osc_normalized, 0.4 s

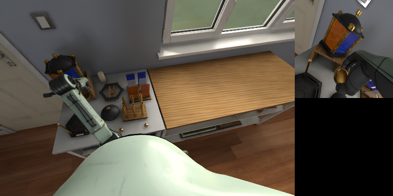R 596 284 920, 1 0 -100, 100 4 1, 51, tips 20 19 149, 31 90 150, 8 90 150, -14 51 67. Base. Camera 101 -13 1509, 56 -10 -82, -18 -98 0

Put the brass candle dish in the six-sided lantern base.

[-0.412, 0.345, -0.043, -0.002, 0.001, 0.267, 0.36, 0.008, 0.007, -0.004, 0.000, 0.000, 0.000, 0.000, 0.000, 0.000, 0.000, 0.000, 0.000, 0.000, 0.000, 0.000]
